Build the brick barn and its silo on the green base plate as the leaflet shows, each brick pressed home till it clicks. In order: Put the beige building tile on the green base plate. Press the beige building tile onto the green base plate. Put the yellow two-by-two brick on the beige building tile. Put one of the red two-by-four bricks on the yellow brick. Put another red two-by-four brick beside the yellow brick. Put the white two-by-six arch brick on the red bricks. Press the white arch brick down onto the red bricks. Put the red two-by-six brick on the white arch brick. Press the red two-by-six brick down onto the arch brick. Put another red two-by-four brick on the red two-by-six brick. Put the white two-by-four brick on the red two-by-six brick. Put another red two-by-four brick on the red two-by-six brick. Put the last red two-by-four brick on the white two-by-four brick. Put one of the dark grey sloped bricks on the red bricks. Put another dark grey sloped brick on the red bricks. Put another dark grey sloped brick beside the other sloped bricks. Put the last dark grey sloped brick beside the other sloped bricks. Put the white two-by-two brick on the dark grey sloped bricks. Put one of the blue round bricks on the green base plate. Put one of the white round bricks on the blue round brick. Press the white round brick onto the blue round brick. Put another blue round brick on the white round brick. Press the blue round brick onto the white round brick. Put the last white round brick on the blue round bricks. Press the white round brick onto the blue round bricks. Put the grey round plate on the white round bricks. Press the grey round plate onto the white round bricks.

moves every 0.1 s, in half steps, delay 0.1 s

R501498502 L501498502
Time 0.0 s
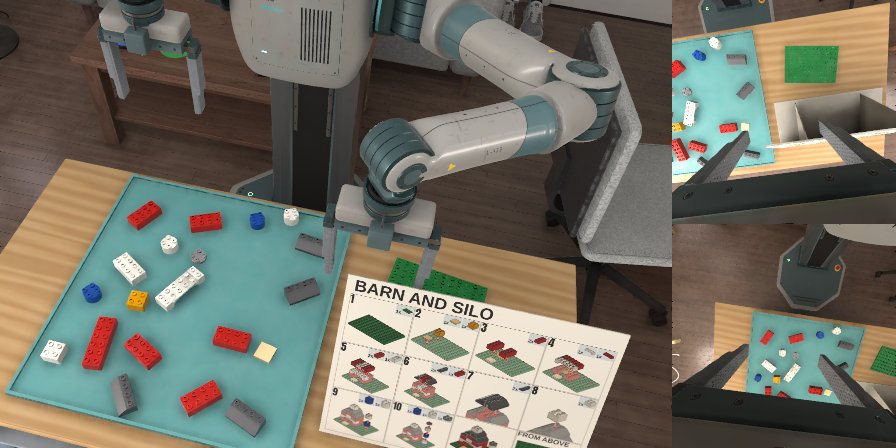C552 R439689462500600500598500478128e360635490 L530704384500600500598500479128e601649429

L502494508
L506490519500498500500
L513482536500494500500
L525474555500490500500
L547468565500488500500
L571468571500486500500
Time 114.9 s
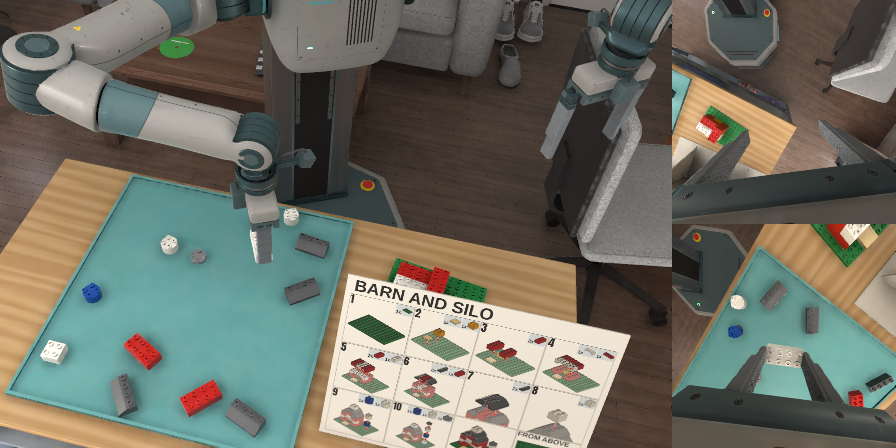C552 R486740424499600500522500402063e404658441 L625697454500600500592500540128e668648525

R639484495499536498500e636484449
R638484493499536498500e634486457
R639482492499536498500e636486465
R638482491499536498500
R637484489499536498500
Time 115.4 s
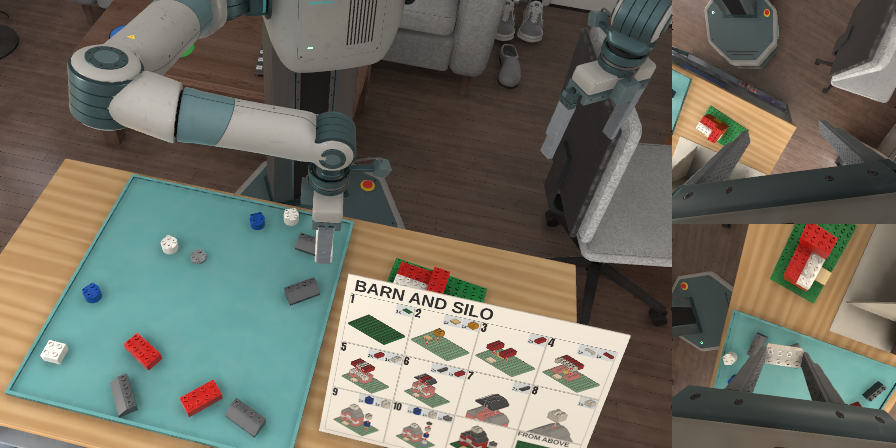C552 R515737422499600500495500400063e432654431 L625697454500600500592500540128e668648525

R637486484499536498500
R635492481499532498500
R634498479499528498500
R624514476499522498500
R610528476497514499500
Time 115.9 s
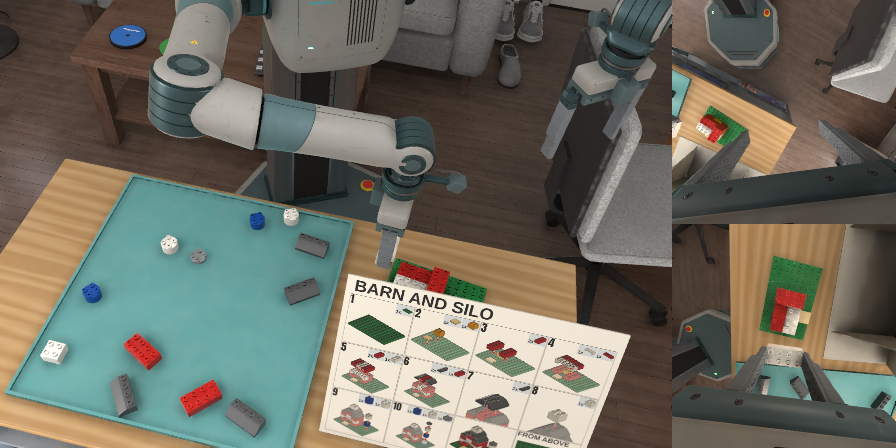C552 R544735419499600501471501404063e461654428 L625697454500600500592500540128e668648525

R576542481496508497500
R543548488e549530503
R515542494
R504528498499500498500
R498514501
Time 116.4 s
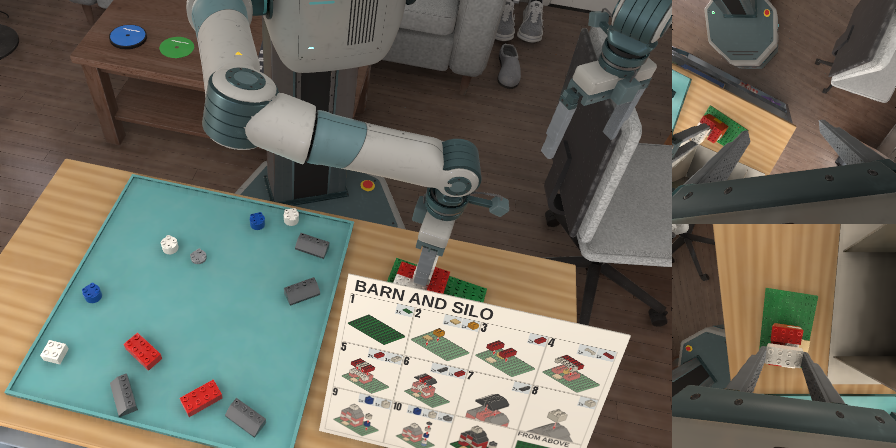C552 R560743416500600500464500407063e477660429 L625697454500600500592500540128e668648525

hold
hold
hold
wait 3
R494498501
hold
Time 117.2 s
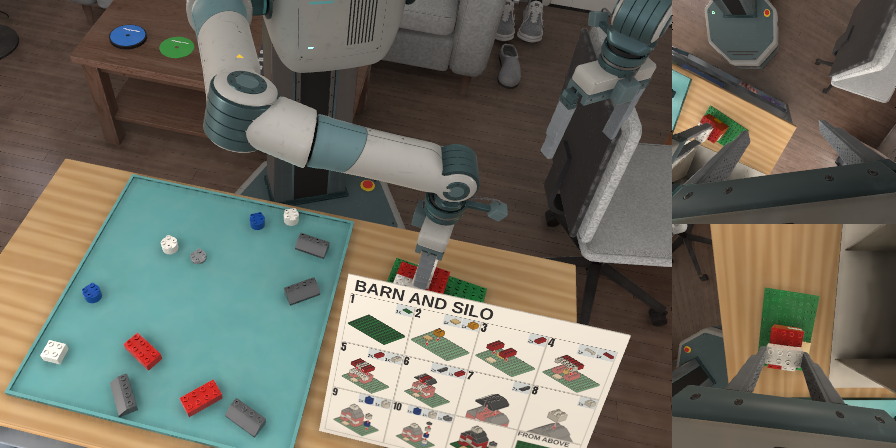C552 R560745416500600500464500407063e477661429 L625697454500600500592500540128e668648525

hold
hold
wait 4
R496502502
R495508503
R495520503
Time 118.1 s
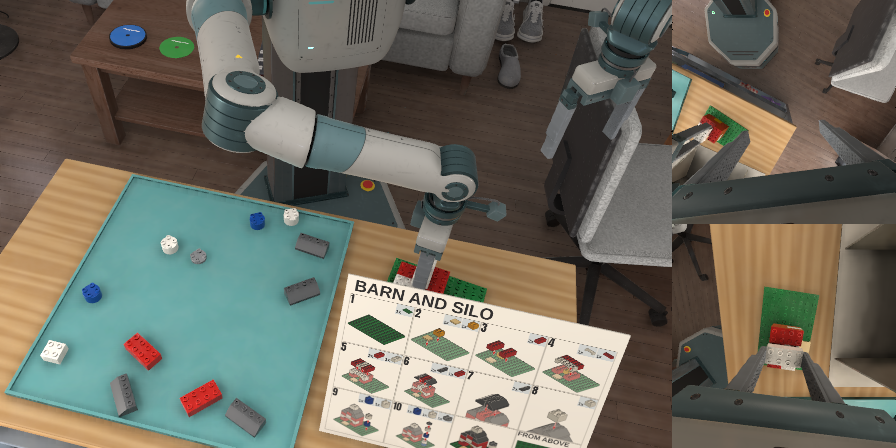C552 R560745416500600500464500407063e477661429 L625697454500600500592500540128e668648525

R495528503
R496530502
R498524501
R498518501499500498500
R498514501
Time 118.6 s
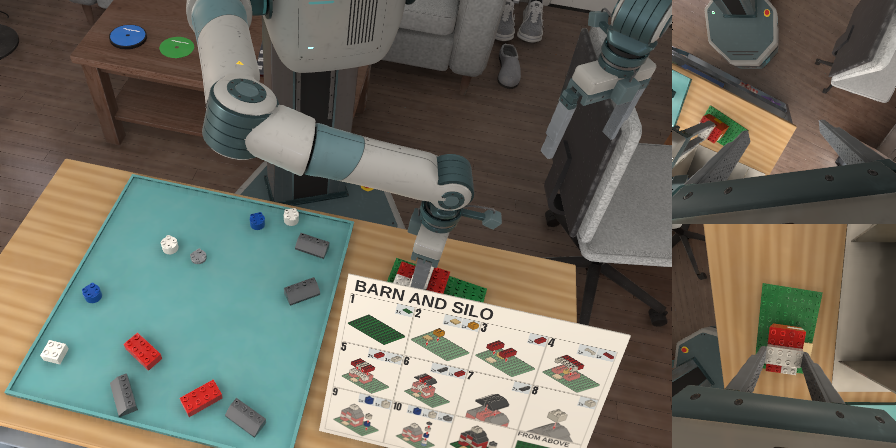C552 R559751416500600500464500407063e477664429 L625697454500600500592500540128e668648525

R498508501
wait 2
R498510501
R498516501
R498522501
R498528501
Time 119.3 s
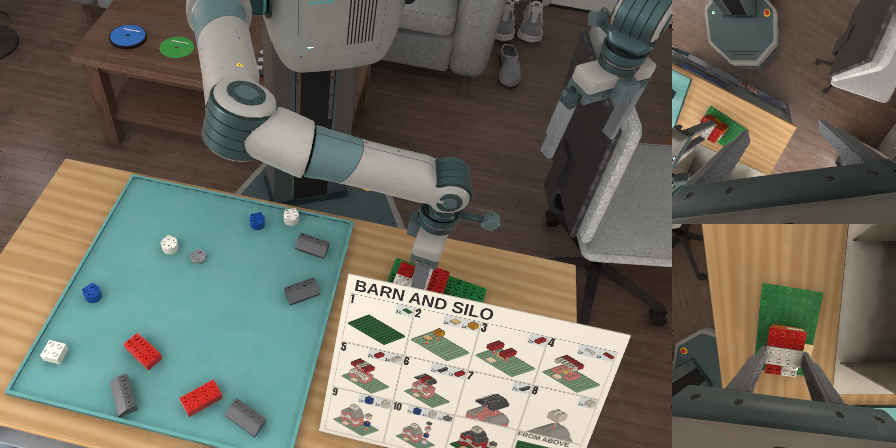C552 R560752416501600500464500407063e477665428 L625697455500600500592500540128e668648525

hold
hold
R498510501
R498500501
R498496501
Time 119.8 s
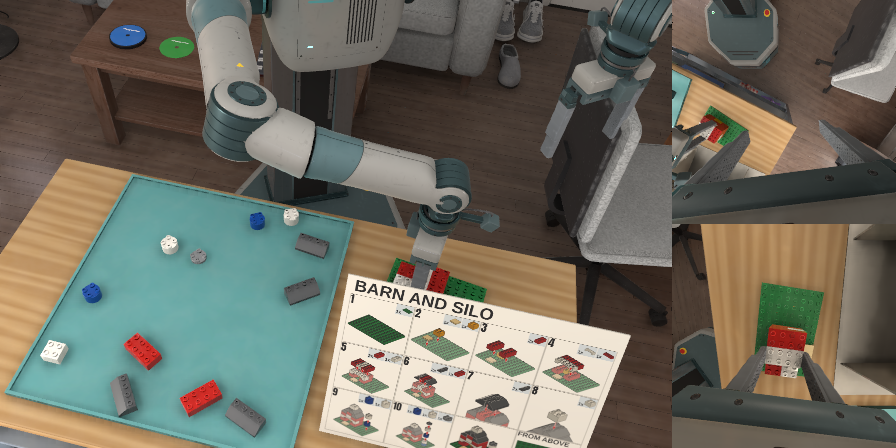C552 R560753416501600500464500407063e477666428 L625697455500600500592500540128e668648525

R498494501
hold
hold
hold
hold
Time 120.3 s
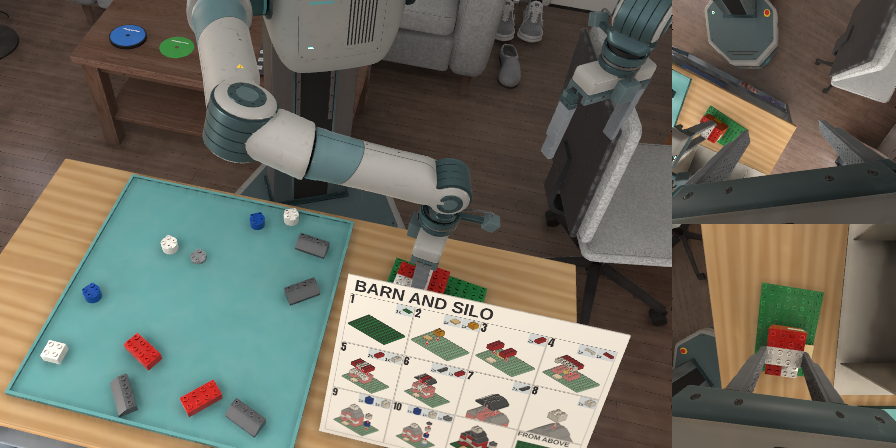C552 R560753416501600500464500407063e477665428 L625697454500600500592500540128e668648525

hold
hold
hold
R496500502
hold
R496500502500500500510
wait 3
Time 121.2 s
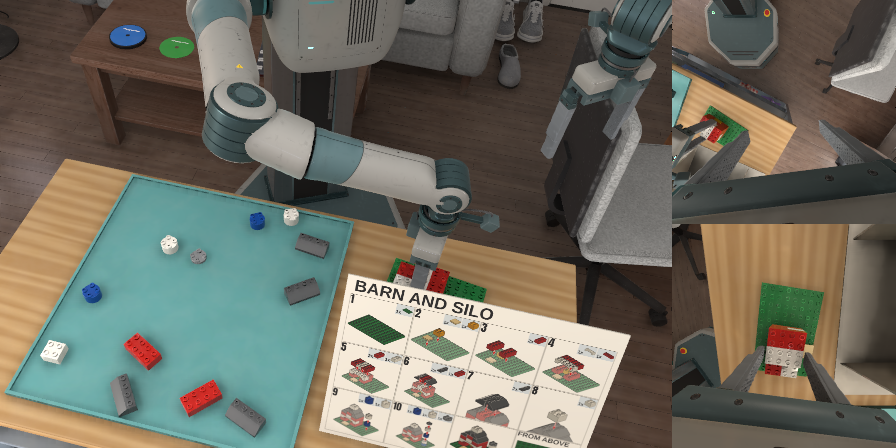C552 R559753416501600500464500407073e477665428 L625697454500600500592500540128e668648525

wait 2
R499484503
R497468504
R485440510
R467424518500502500505
R432426535500506500500
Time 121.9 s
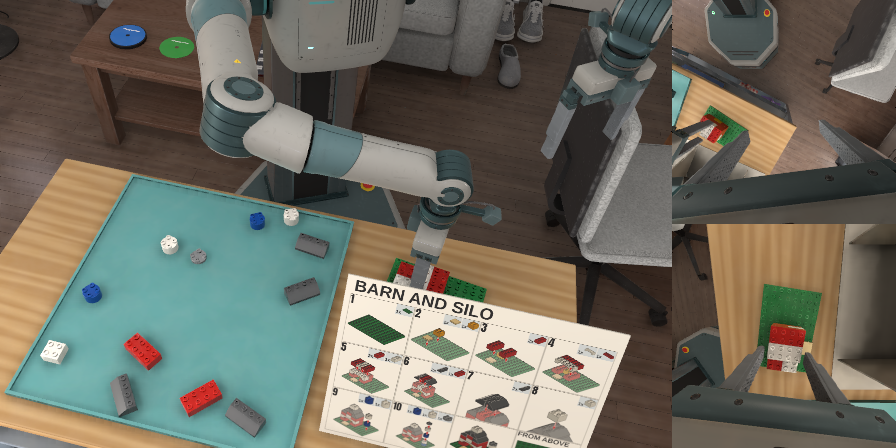C552 R559747417501600500464500407073e476663428 L625697454500600500592500540128e668648525

R401442545500510500500
R378464548500514500500e386462501
R366480543502518499500e375472505
R360492531503520501500
R354500516503522501500
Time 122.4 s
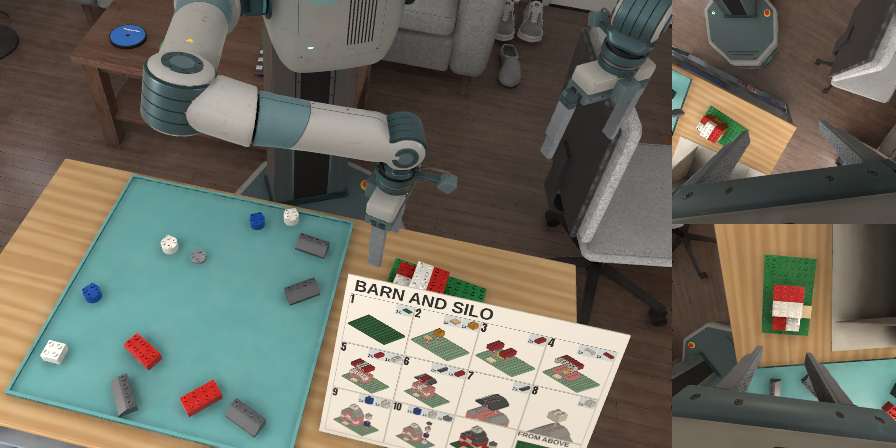C552 R537737424501600499456500410078e456653428 L625697454500600500592500540128e668648525

R355504497503522501500
R356506478501522502500
R360506460501522502500e378510530
R367506445501522502500e392514532
R375506429501522502500e405516531
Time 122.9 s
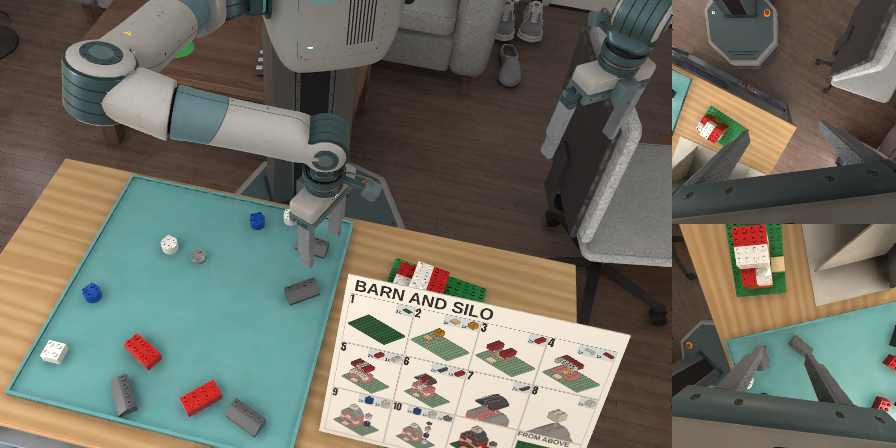C552 R508738421501600499442500418078e427653432 L625697454500600500592500540128e668648525

R383506416501522502500e424516528
R391506405501522502500
R401506397501522502500
R408504391498522501500
R413506386498522501500
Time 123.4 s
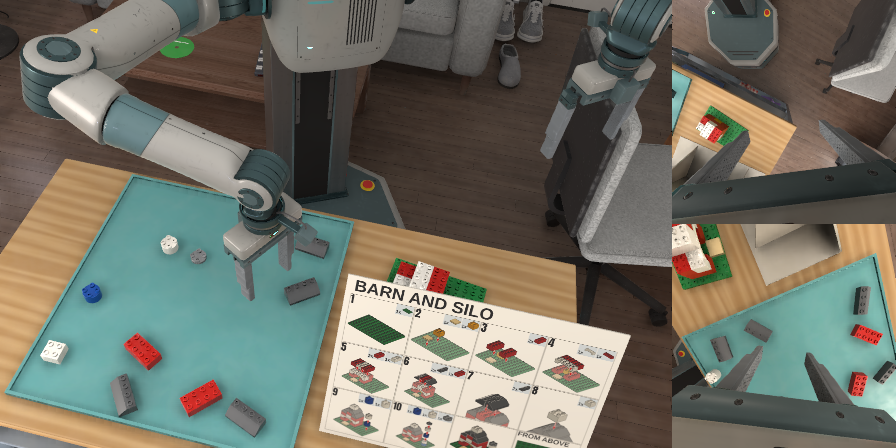C552 R485740401501600501430501428078e410657438 L625697454500600500592500540128e668648525

R420506382498522501500
R425508379498522501500
R432512375498520501500
R436520375498516501500e551524472
R445532382498514501500
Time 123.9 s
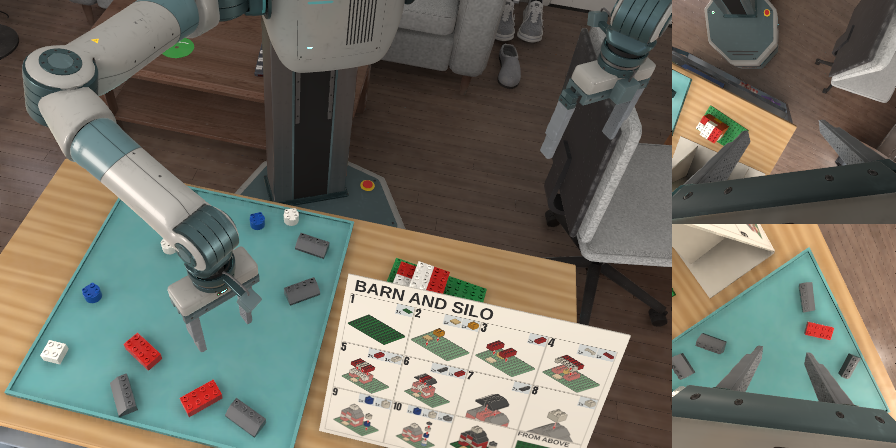C552 R469742376501600501420501440078e410661438 L625697454500600500592500540128e668648525

R451544394496510502500
R466554425
R481556456
R494544481
R499530494
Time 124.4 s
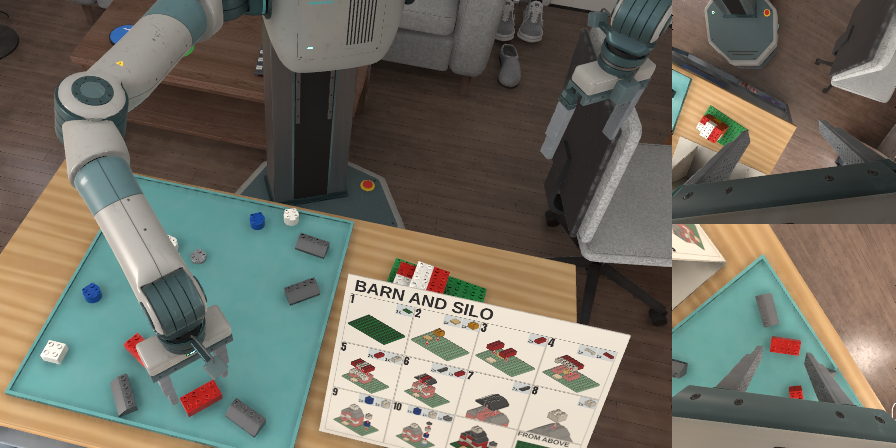C552 R461752359500600501417501445078e420668432 L625697454500600500592500540128e668648525

R502516499
hold
hold
hold
R499498503
hold
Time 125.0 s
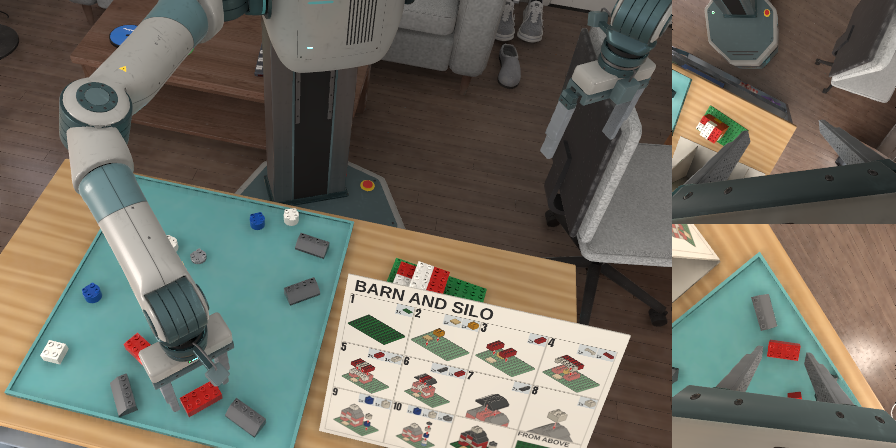C552 R462755358500600500417500445078e421671432 L625697454500600500592500540128e668648525

R499504503
R501516502
R501528502
R501534502
R501532502
R499524503
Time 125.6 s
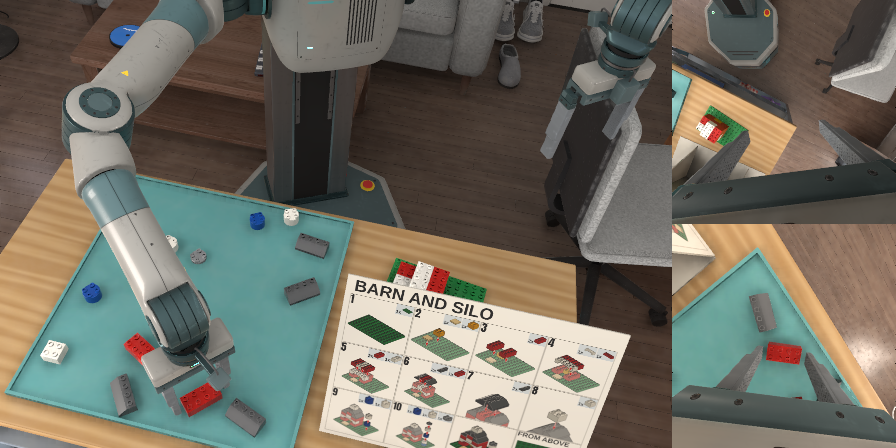C552 R462760358500600500417500445078e422673432 L625697454500600500592500540128e668648525

R501512502
R499504503
hold
R499500503500500500460
R499500503500500500460
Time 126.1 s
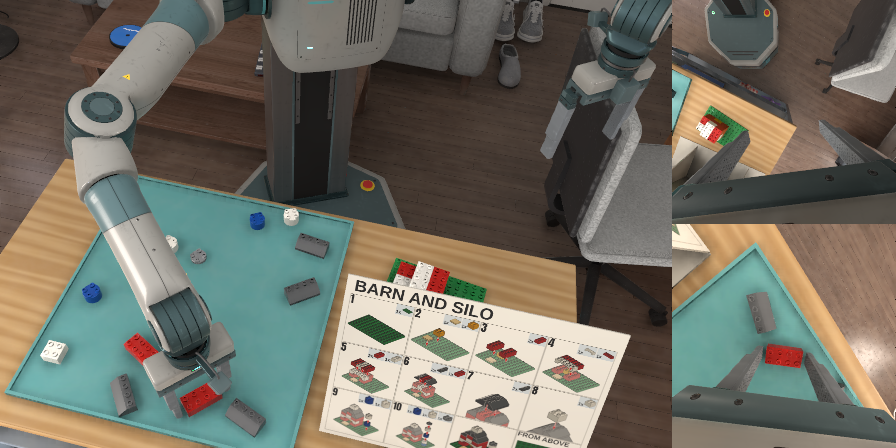C552 R462762358500600500417500445078e422675432 L625697454500600500592500540128e668648525

R499498503500500500460
R499498503500500500490
R499498503500500500490
R499498503500500500490
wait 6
R501498502
hold
hold
R501486502
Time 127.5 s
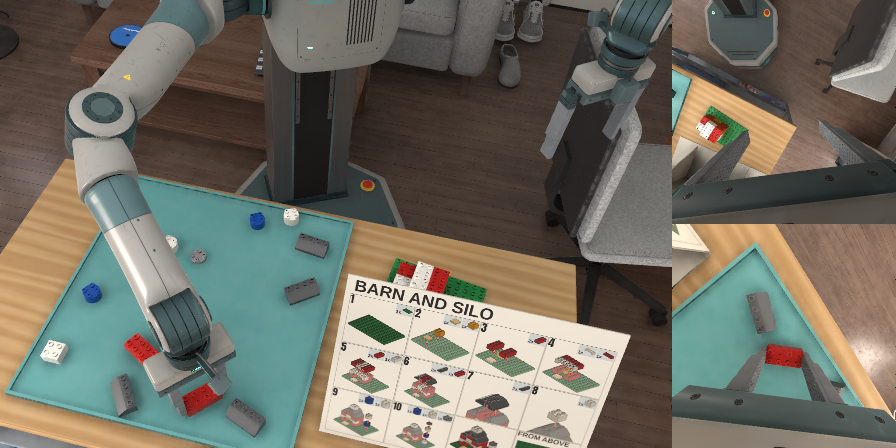C552 R462762358500600500417500445063e423675431 L625697454500600500592500540128e668648525

R502468504
R503438510
R504414523
R507408555500496500500
R514418588500492500500e439440531
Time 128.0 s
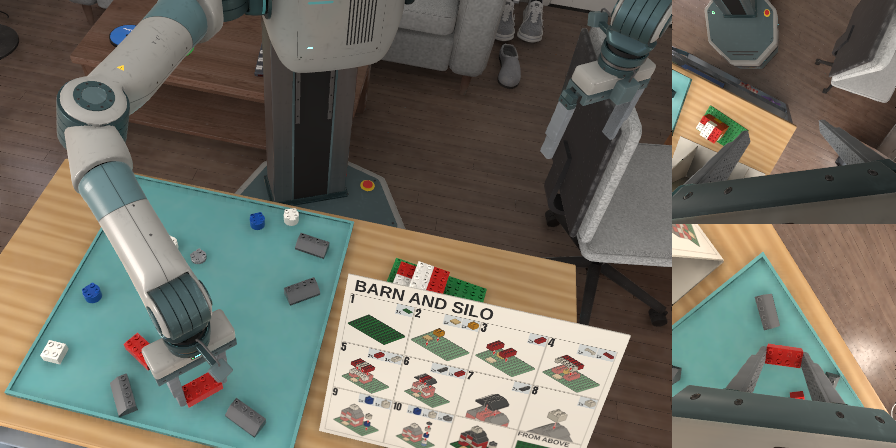C552 R463752360500600500417500444063e420670432 L625697454500600500592500540128e668648525

R522438616502488499500
R530454630502484499500
R537468635504480500500
R546478634503478501500
R557482633504478500500
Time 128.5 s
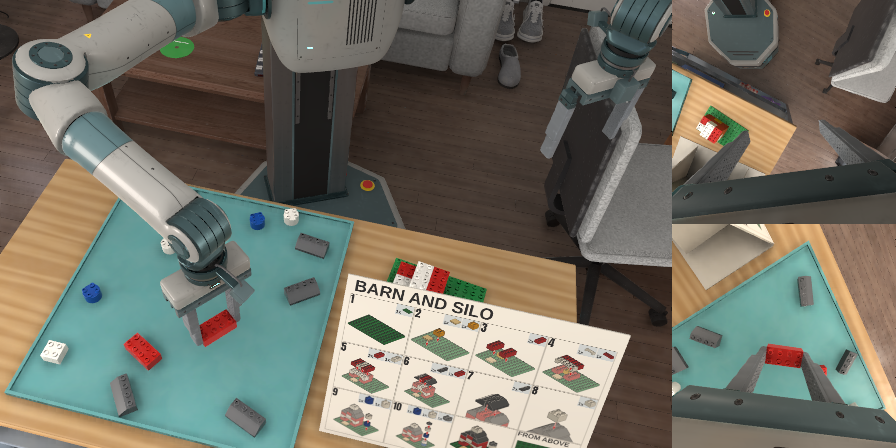C552 R468741383500600499423499436063e406660440 L625697454500600500592500540128e668648525

R567486627502478499500
R580486621502478499500
R588486611502478499500e535478485
R603486601502476499500
R612486589502476499500
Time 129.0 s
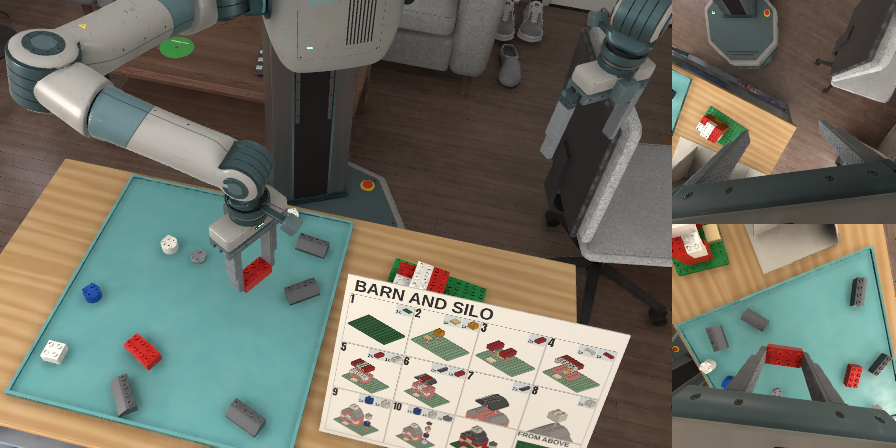C552 R483738408500600499434499425063e404657441 L625697454500600500592500540128e668648525

R623488574502476499500
R628486560502478499500
R633488544502478499500e623486458
R635488531502478499500e632486462
R639488517502478499500
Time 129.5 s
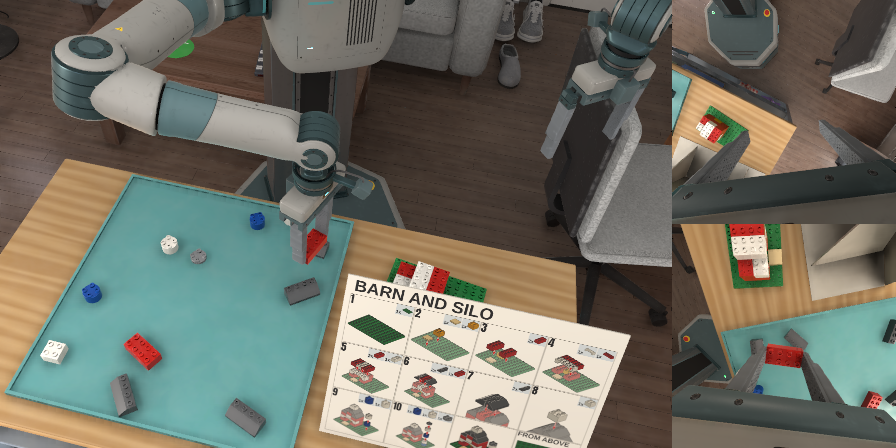C552 R509736421499600500448500415063e423652434 L625697454500600500592500540128e668648525

R640488506499478498500
R640494497499480498500
R637500489499482498500
R629514482499486498500
R614530479499490498500
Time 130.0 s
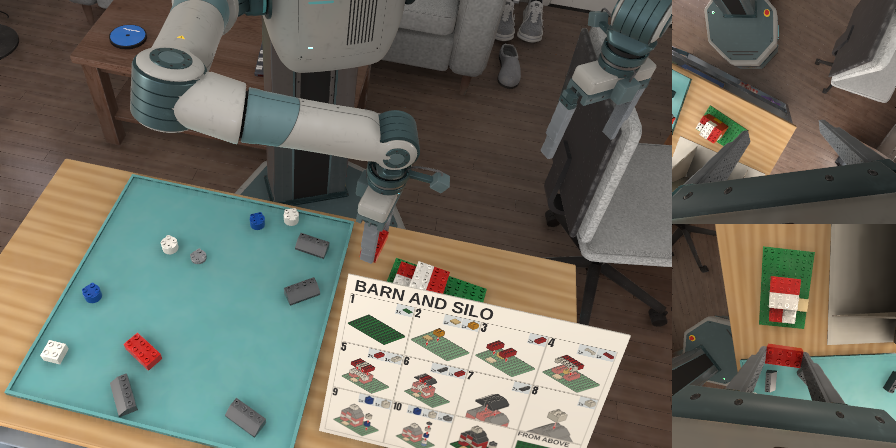C552 R538735422499600501461500408063e452652429 L625697454500600500592500540128e668648525

R582542483
R546550488
R518542495
R504530498
R500516500e504508500
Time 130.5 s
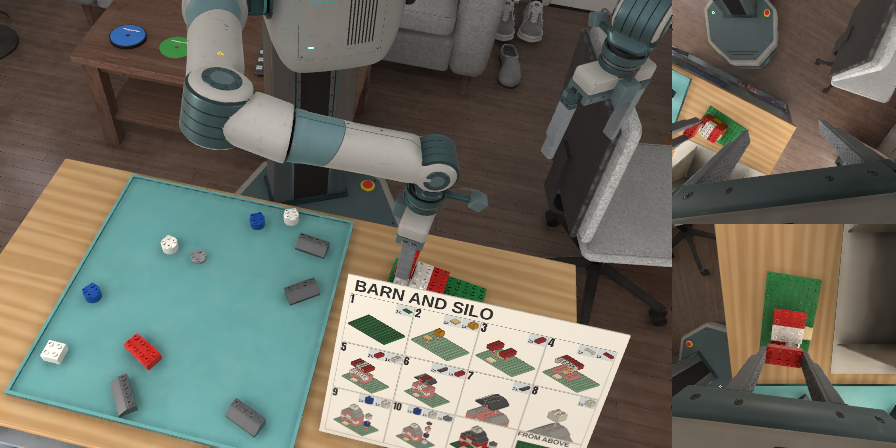C552 R552743419500600501464500407063e469659428 L625697454500600500592500540128e668648525

hold
hold
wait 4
R496498500
hold
hold
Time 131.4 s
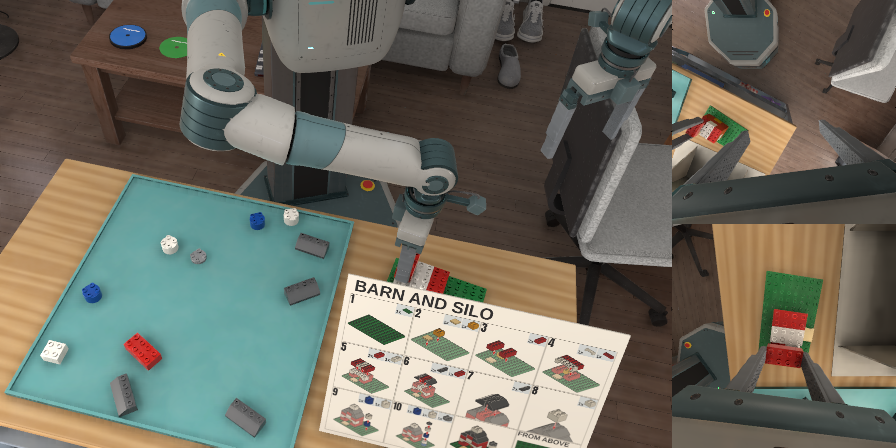C552 R552745419500600500464500407063e469659428 L625697454500600500592500540128e668648525

hold
R496500502
R496506502
R498518501
R498528501
R498530501
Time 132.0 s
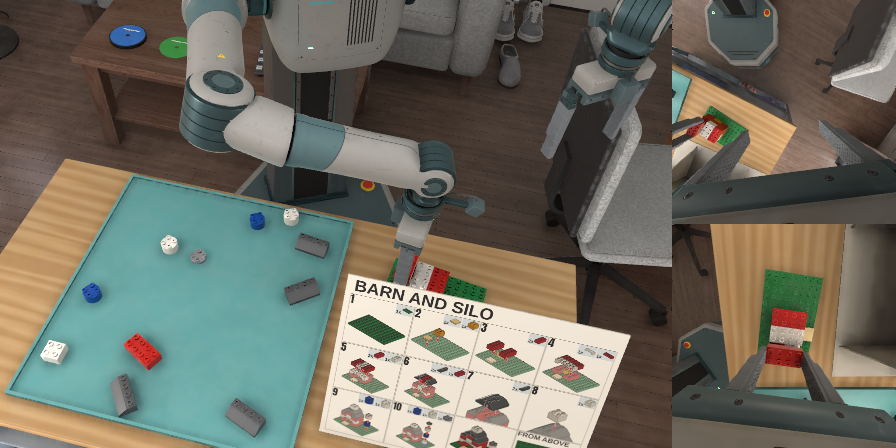C552 R552747419500600500464500407063e469660428 L625697454500600500592500540128e668648525

R498526501499498498500
R498520501
R498514501
hold
hold
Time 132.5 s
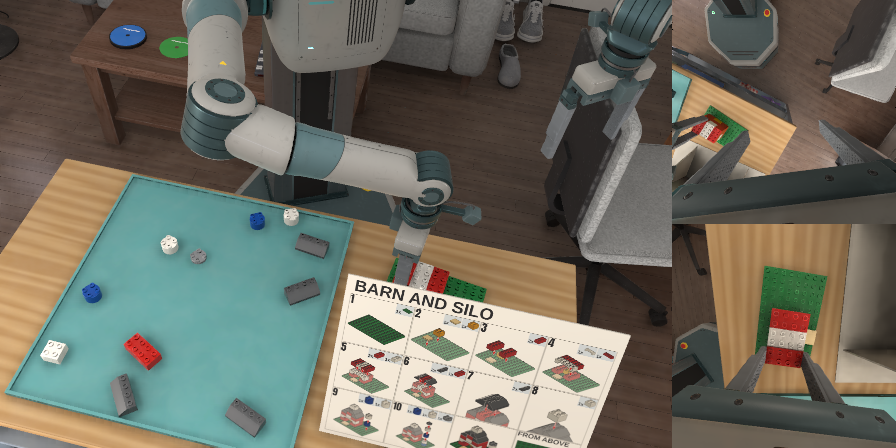C552 R552752419500600500464500407063e469663427 L625697454500600500592500540128e668648525

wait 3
R498510501
R498516501
R498522501
R498528501500500500500
hold
hold
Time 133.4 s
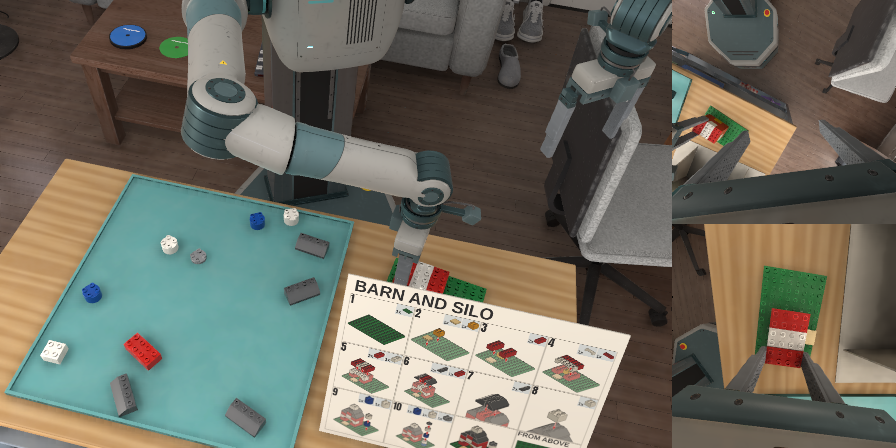C552 R552752419500600500464500407063e469664427 L625696455500600500592500540128e668648525

R498510501
R498498501
R498496501
R498494501
R497492504
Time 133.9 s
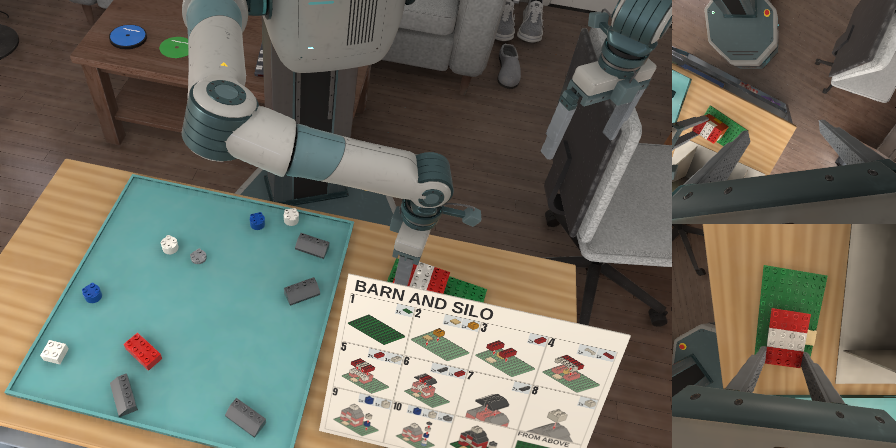C552 R552753418500600500464500407063e469664427 L625697454500600500592500540128e668648525

hold
R497494504
hold
hold
R498500501
hold
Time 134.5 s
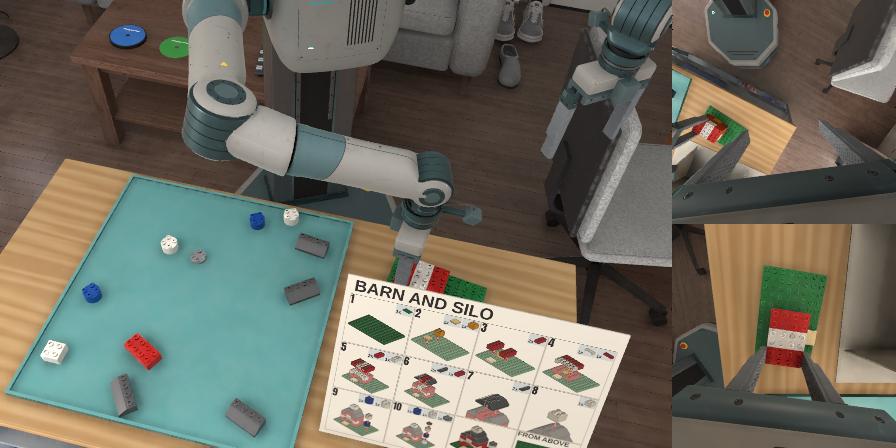C552 R552752419500600500464500407063e469664427 L625697454500600500592500540128e668648525

R498500501
R498498501500500500510
hold
hold
hold
